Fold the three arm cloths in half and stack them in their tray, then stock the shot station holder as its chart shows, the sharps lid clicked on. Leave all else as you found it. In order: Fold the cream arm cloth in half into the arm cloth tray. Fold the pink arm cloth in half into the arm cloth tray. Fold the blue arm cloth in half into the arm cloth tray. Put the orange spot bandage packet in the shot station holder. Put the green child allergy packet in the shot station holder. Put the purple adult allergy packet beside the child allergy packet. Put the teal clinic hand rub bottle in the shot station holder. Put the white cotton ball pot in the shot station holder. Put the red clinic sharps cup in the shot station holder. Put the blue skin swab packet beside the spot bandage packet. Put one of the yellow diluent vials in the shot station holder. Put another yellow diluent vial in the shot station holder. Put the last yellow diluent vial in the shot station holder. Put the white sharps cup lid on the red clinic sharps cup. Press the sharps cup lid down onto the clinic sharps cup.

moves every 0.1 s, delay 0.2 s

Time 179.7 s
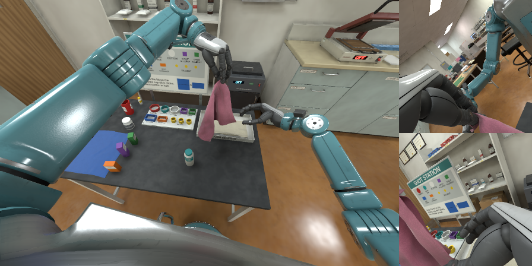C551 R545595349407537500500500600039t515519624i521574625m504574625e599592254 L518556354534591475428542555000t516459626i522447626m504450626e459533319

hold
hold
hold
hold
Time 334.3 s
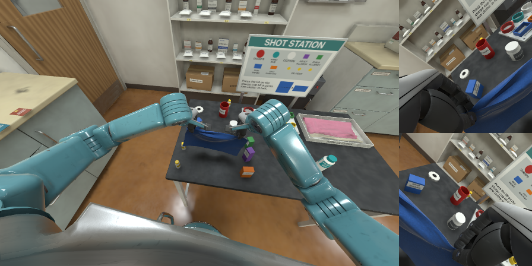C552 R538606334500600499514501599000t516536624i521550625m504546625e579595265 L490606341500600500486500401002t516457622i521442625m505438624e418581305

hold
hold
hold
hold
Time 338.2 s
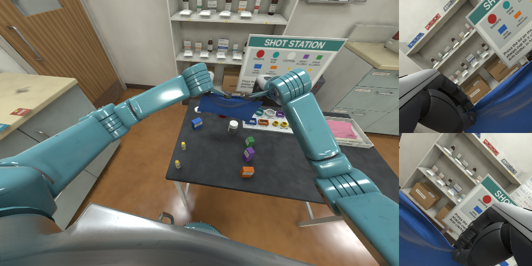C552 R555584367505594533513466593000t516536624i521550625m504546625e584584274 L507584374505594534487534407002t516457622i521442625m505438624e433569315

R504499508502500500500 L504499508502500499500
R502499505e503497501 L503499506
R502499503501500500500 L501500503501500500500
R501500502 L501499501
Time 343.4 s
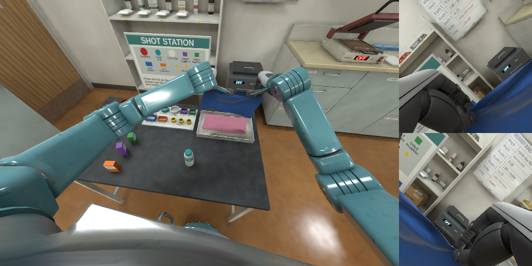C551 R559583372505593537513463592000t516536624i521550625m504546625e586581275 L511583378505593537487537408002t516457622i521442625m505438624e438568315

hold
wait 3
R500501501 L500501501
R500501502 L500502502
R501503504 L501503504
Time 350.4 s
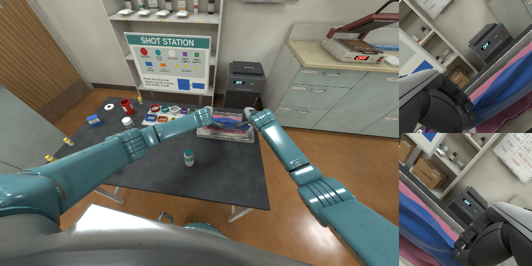C551 R559630374503597522514478597000t516536624i521550625m504546625e578590271 L512635381503598522486522403002t516457622i521442625m505438624e446583306

R499511493497500501500 L499507494497500500500
R499513493497500500500 L499508493497500501500
R499514493497500500500 L498510493497500501500
R500514494 L499509493
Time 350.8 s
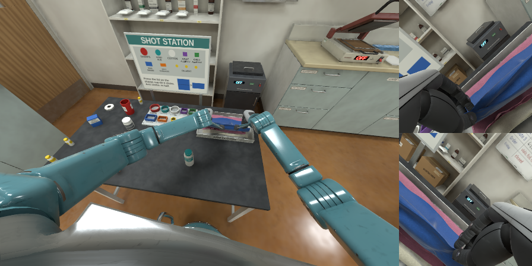C551 R559633372502598519514480597000t516536624i521550625m504546625e578591269 L511637379503598519486519403002t516457622i521442625m505438624e446584305

R499513495498500501500 L499507494498500500500
R499511496498500500500 L499506496498500500500
R500509497498500500500 L499505497498500500500
R500506497 L500503498
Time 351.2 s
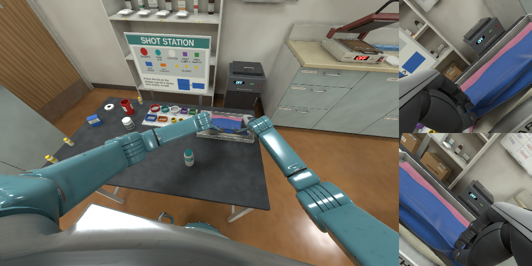C551 R559639369502599517514483598000t516536624i521550625m504546625e578593268 L511640377502599516486517402002t516457622i521442625m505438624e446586304

R500503498 L500502499499500500500
R500501499 Le500497502
hold
hold
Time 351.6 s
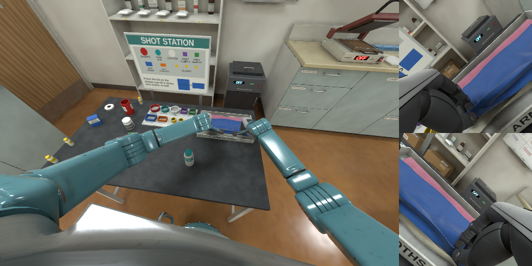C551 R559642368502599514514486598000t516536624i521550625m504546625e577593268 L511642375502599514486514402002t516457622i521442625m505438624e446586304

hold
Rt500507498i500496498m500499499 Lt500498500i500503499
Rt500499500i500506500m500509501 Lt499507502i500497500m499497501
Rt500491501i500515501m500518501 Lt499515503i500490501m499493501
Rt499487501i500516500m500523502 Lt499518502i500488501m500493501
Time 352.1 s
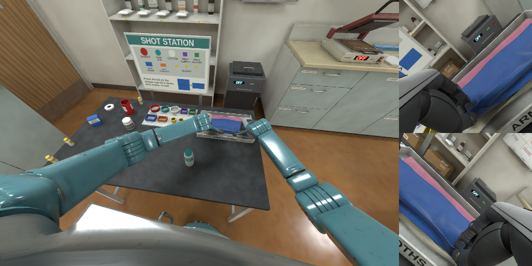C551 R559642368502599514514486598000t516536624i521550625m504547625e577593268 L511642375502599514486514402003t516458622i521442625m505438624e446585304

Ri500514500m500515500 Lm500495500
Lt500506500
hold
hold
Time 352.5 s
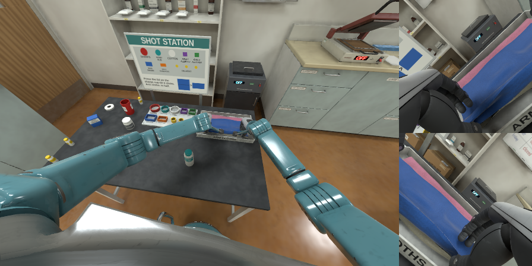C551 R559642368502599514514486598028t515525624i521568625m504569626e577593268 L511642375502599514486514402030t515475624i521431626m504430625e446585305

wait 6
R500498500 L500498500
R500496500 L500495500
R500491500 L500490500
R500487500 L500487500
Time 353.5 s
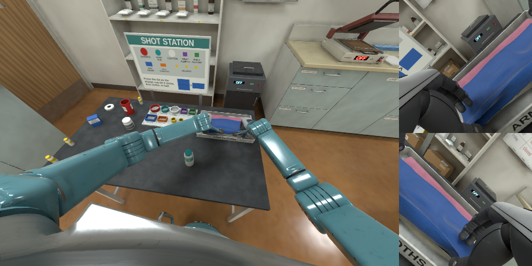C551 R559642368502599514514486598031t515524624i521570625m504569625e577593268 L511642375502599514486514402031t515476624i521430626m504430625e446585305

R501482501 L500482500
R502477502t500498500i500503500m500503500 L500478501t500502500i500498500m500498500
R503472502 L499473502t500503500
R503469503 L498470503t500502500
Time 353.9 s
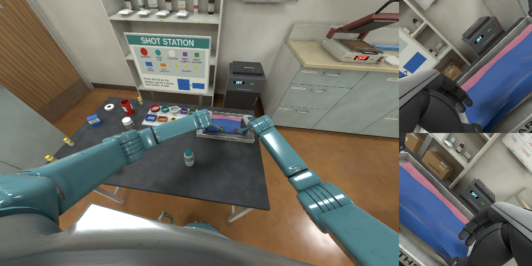C551 R559637368502599514514485598031t515524624i521570625m504570625e578592268 L511637375502599514486514402031t515476624i521430626m504430625e444584306

R503468503t500497500i500503500m500503500 L498467504t500504500i500497500m500497500
R503468504i500502500 L497468504t500502500m500498500e495486510
R504471504t500496500i500503500m500503500 L497471504t500504500i500496500m500496500
R504475504e507489508 L497476503t500502500i500498500m500498500
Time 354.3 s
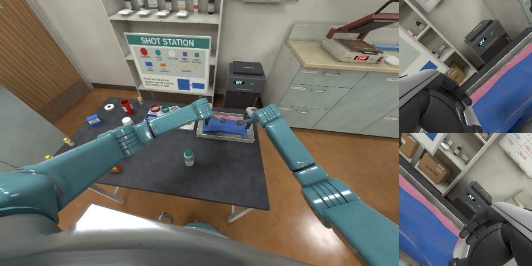C551 R560624369502599514514485598036t515521624i521573625m504573625e581590270 L510624377502599514486514402036t515479624i521428626m504427625e442581308

R503481503t501497500i500503500m500503500 L499480502t500503500i500497500m500497500
R502485502 L499484502
R501489502t500498500 L499489502t500502500
R501493501t500499500 L499494501
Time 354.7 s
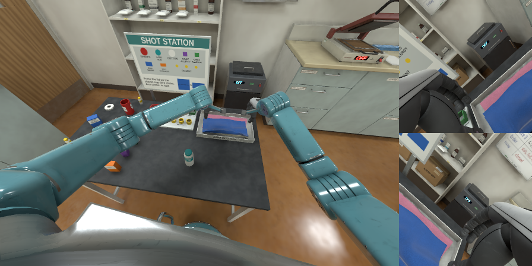C551 R562614370502599514514486598043t515518624i521576625m504576626e583585273 L509614378502599514486514402043t515482624i521424626m504424625e440576311

R500497500 L500497501
hold
hold
hold
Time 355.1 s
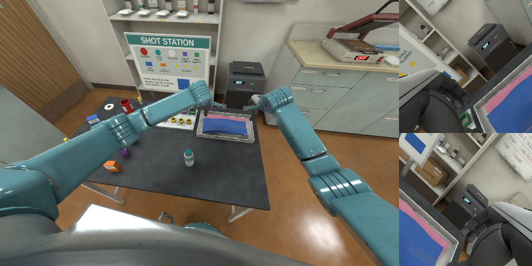C551 R562610371502599514514486598046t515516624i521578625m504578626e583584274 L509610378502599514486514402046t515484624i521423626m504423625e440575312

R501501500500498500500
R503503499500497500500
R506505498501495500500
R509507498503493500500
R512508497504490500500
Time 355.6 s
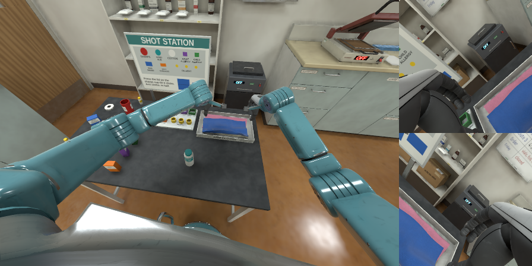C551 R562611371502599514512485598046t515516624i521578625m504578626e584584274 L509610378502599514486514402046t515484624i521423626m504423625e440574312

R514510496505487501500
R516512496505485501500
R517512496505485500500
R517513495505485500500
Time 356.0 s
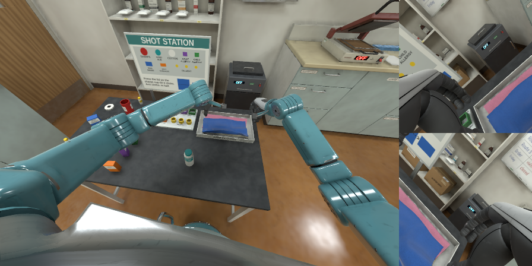C551 R566613370500598519500481598046t515516624i521578625m504578626e590586269 L509610378502599514486514402046t515484624i521423626m504423625e440575312

R517513495505485500500
R517512496505485501500
R517512496505485501500
R518513496505485500500
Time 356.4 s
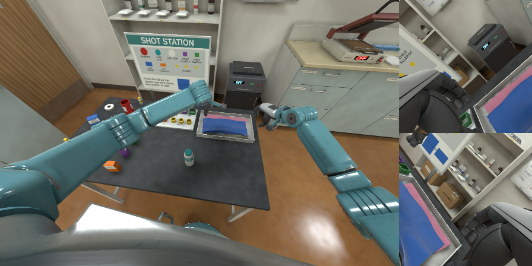C551 R574619368494596526477473593046t515516624i521578625m504578626e598586263 L509610378502599514486514402046t515484624i521423626m504423625e440575312

R518513495505485500500
R517512496505485500500
R517512496506485500500
R516511497506485500500
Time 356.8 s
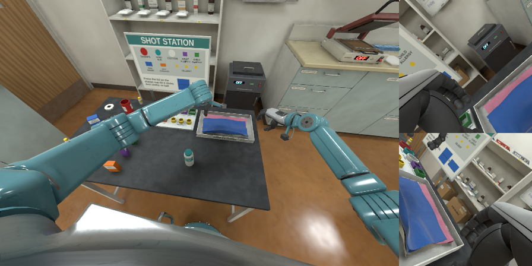C551 R580624367488595530460468586046t515516624i521578625m504578626e602584261 L509610378502599514486514402046t515484624i521423626m504423625e440575312

R515511497505486500500
R513509497504488500500
R510508497503490500500
R506505498502493500500
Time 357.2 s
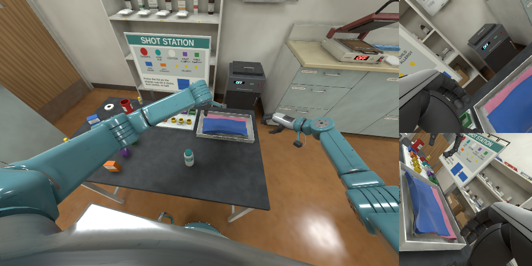C551 R588629365480592535442460571046t515516624i521578625m504578626e599582265 L509610378502599514486514402046t515484624i521423626m504423625e440575312

R504503499501496500500
hold
hold
R500501500500500499500
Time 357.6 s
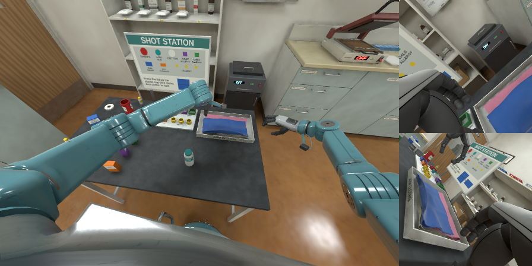C551 R590631364476590536435458563046t515516624i521578625m504578626e596578271 L509610378502599514486514402046t515484624i521423626m504423625e440575312

hold
hold
R501499498500501500500 L497500498
R501498496499502500500t500499500i500501500m500501500 L492500496
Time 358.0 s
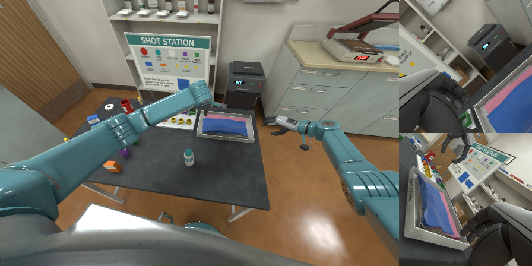C551 R591632364476590536434458562046t515516624i521578625m504578626e596578272 L509610378502599514486514402046t515484624i521423626m504423625e440575312

R502497493499503500500 L485500493
R502495490498504500500 L479499489499499500500m500499500
R503492486497506500500t500499500 L472499485498499501500
R503491483497507499500t500498500i500501500m500501500 L466499483498499501500
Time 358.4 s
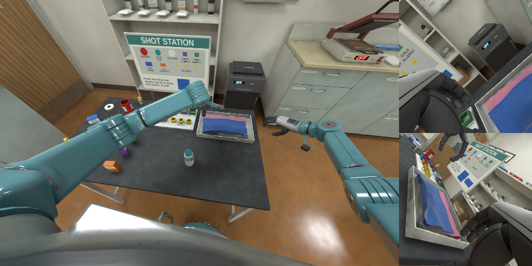C551 R591631363477591536435459564047t515516624i521578625m504578626e599581267 L507610377502599514486514402046t515484624i521423626m504423625e437575311

R503490481497507499500 L461500481498498500500e461500490
R503490480496508500500i500502500m500502500e522499471 L460499480498498500500t500501500i500499500
R503489480496508500500t500499500 L459499480498499500500
R504490480496508500500t500499500i500502500 L459499479498499500500
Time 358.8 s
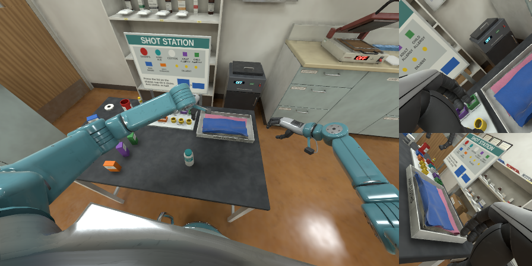C551 R593628356482592533442463572050t515514624i521579625m504579626e606584255 L492610370502599512488512401047t515484624i521423626m504422625e423577308

R504490480496508500500t500499500 L459499479498498501500
R504490480496508500500t500498500m500501500 L460499480497498501500
R503489481496508500500 L460499480
R503489481496508500500t500498500i500501500m500502500 L460499480498499500500
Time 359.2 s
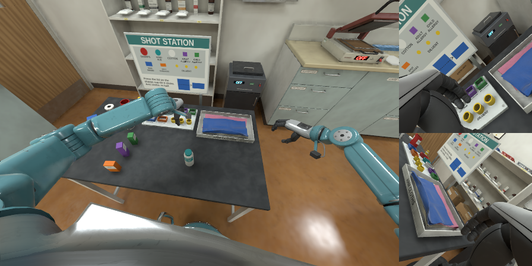C551 R594623348486594530451467581052t515513624i521581625m504581626e615582244 L475609361501600510490510401048t515485624i521422626m504422625e406576301

R504490480496509500500 L459499479498499500500
R504490480496509499500i500502500 L459499480497499500500
R504490481496508499500t500499500 L459499480497498501500e465470474
R504490481496508500500t500498500i500502500m500502500 L460499480m500499500
